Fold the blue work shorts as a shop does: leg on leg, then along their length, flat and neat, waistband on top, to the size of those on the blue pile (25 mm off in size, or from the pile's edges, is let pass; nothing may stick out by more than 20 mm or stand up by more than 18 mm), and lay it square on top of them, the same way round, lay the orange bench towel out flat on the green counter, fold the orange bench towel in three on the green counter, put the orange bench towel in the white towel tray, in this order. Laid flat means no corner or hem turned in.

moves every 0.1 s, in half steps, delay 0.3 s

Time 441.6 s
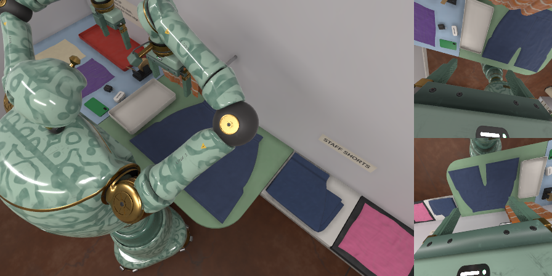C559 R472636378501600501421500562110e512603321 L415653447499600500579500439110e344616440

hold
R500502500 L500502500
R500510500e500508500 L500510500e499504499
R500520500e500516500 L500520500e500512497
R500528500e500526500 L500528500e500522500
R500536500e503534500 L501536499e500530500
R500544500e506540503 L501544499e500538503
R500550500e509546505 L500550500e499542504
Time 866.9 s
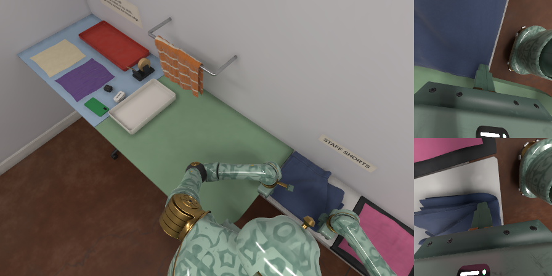C559 R619777307502599517434514426000e641718228 L571775340524597496434513426000e486737349

R500446506506500497500 L506452505508500500500
R503456511507500495500 L512462511511500497500
R507468528511498494500 L524474524514498494500
R511478545517498491500 L536482541517498494500e525498496
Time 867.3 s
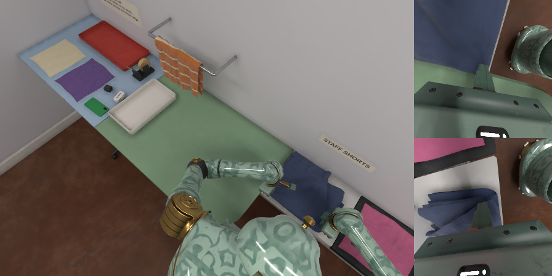C559 R619767307503598519434517427000e644714229 L571766341525597500435517426000e489732353

R517484564519498491500 L547486556518498492500
R522486577519498491500 L554490565519498491500
R521490581519498491500 L559492569518498489500
R519492583519498491500 L557494568518498489500
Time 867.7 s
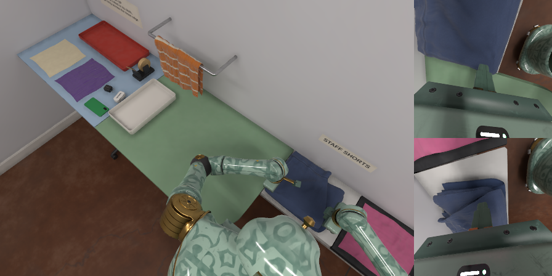C559 R621761315509595529436527428000e643713232 L577761347528595511436527428000e494731353

R518496578517500491500 L551496560517498491500
R515498573515500492500 L545498554515500492500
R512500570512498492500 L542502549512500492500
R509504570512498492500 L540504548511498491500
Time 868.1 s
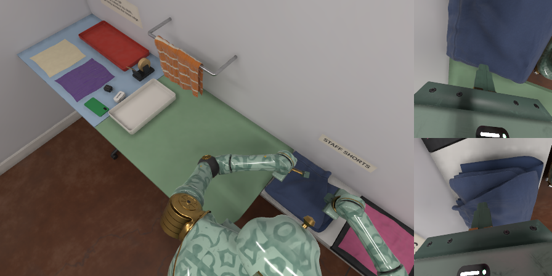C559 R626759332514590541440541432000e639716242 L590760362535591524440541431000e501729353

R508506572512500492500 L539508546511498491500
R506506570512500492500 L538510545512500492500
R506508565511498494500 L534508539512500492500
R503508557511498494500 L527508533510498492500
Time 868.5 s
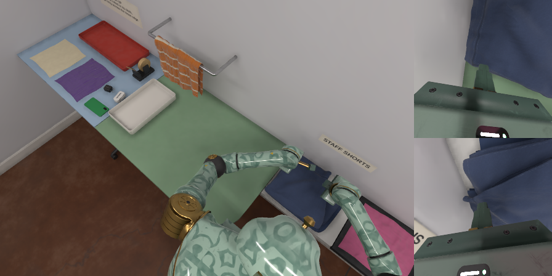C559 R628759348518585549442550435000e634717252 L599760373539586532443550435000e507727352

R502506542508500494500 L520508523507498495500
R501506528506500497500 L513506515506500497500
R501502514 L507502507
R499500504501500499500
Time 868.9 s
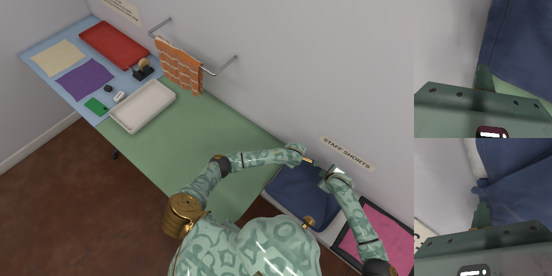C559 R629761361522581555445557438000e628718260 L606762381543582538446557438000e511725351

hold
R499500499
L500500500
hold
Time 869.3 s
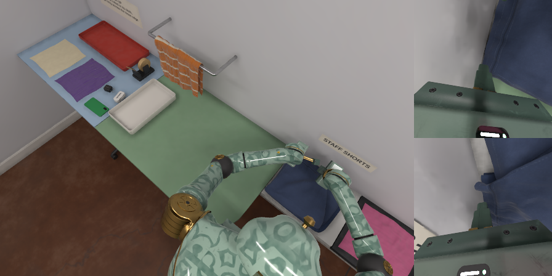C559 R630762364523579556446558439000e627718261 L608763382544581540446559440000e511725351

R501498499
R506496497 L503500497
R511494497501500501500 L508502497
R515494495 L511504497
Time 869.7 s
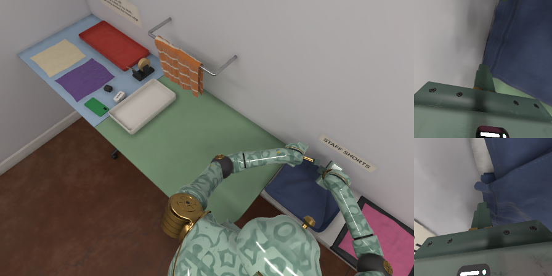C559 R630762364523579556446559439000e627718261 L608763382544581540446559440000e511725351

R520494493501498501500 L511506497
R522494493501498501500 L510508495
R522494493503498503500 L510510495
R521496495503498503500 L508514497
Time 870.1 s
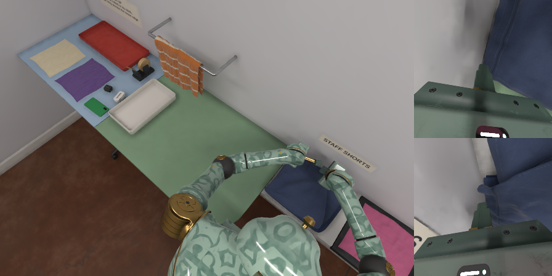C559 R633761363522579557446559439000e629717259 L610764382544581540446559440000e514724350

R521500495501498501500 L506516500
R521504495501498501500 L503520500
R518506495503498503500 L501522499
R515508495 L501522499
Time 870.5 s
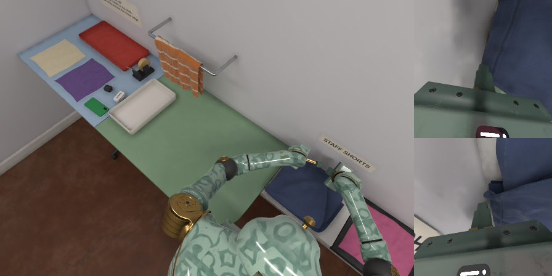C559 R638760362519579559446559440000e631717257 L612767382544581540446559440000e515725348

R514506497501498501500 L501518499
R510504498 L500514500
R504502498 L500510500
hold
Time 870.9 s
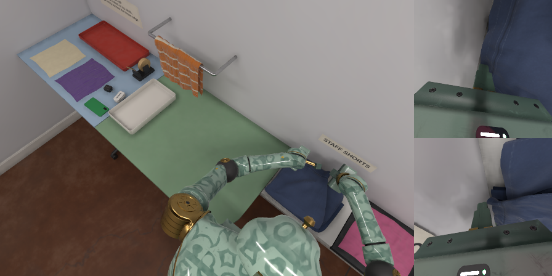C559 R642762361517578560446559439000e632717256 L612772381544581540446559440000e516726347

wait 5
R499498501
hold
hold
hold
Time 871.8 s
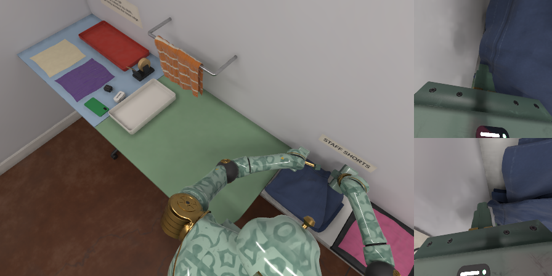C559 R642763361517578560446559439000e632717256 L612773381544580540446559440000e516726347

hold
L500502500
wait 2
L499502499
hold
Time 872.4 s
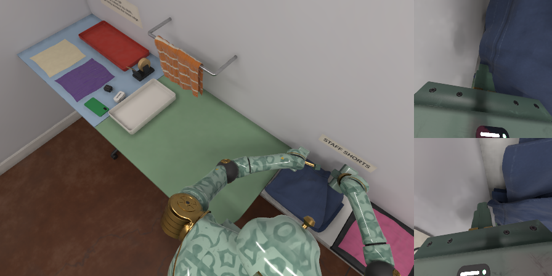C559 R642763362517578560446559439000e632717256 L613774381544580540446559440000e516726347

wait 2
R503506497
R504514496 L500502500
R503518497
R500516500
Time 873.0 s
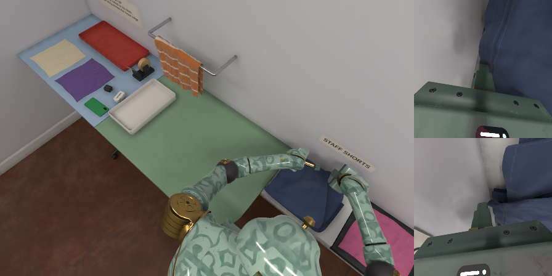C559 R642763362517578560446559439000e631717255 L612774381544580540446559440000e516726347

R497516503 L500502500
R493516505
R492516506
R492516506
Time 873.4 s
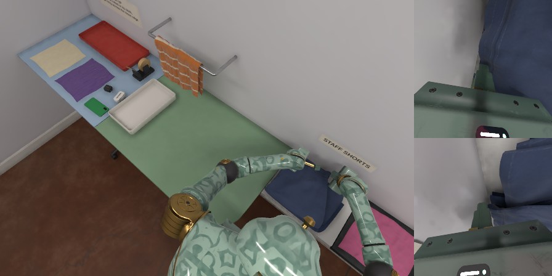C559 R643766361517578560446559439000e630719256 L612774381544580540446559440000e516726347

R493516505 L500502500
R494516503
R494516503
R494516503 L500502500
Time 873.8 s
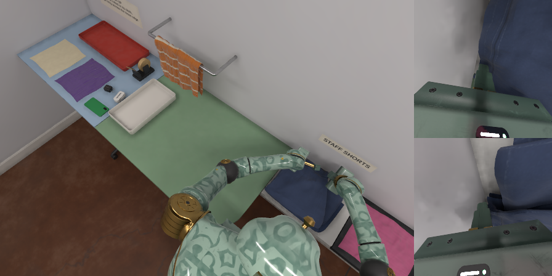C559 R641770363517578560446559439000e629720257 L612774381544580540446559440000e516726347

R497510503
hold
L499502499
hold
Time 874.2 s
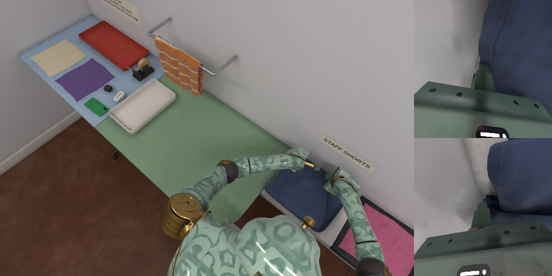C559 R640774363517578560446559439000e627721258 L612775381544580540446559440000e516726347

L500502500
R501504499
R503510497 L500502500
R505510494
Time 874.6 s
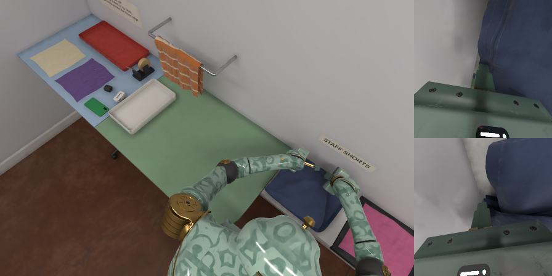C559 R640774363517578560446559439000e627721258 L612775381544580540446559440000e516726347

R510506492
R512502490
R514500488 L500504500
R515500487
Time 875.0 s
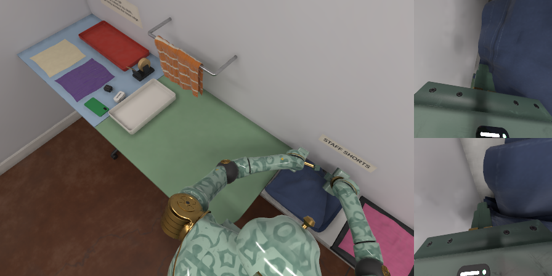C559 R641775363517578560446559439000e627722257 L612775381544580540446559440000e516726346

R515500487
R514498488
R511496491
R511494491
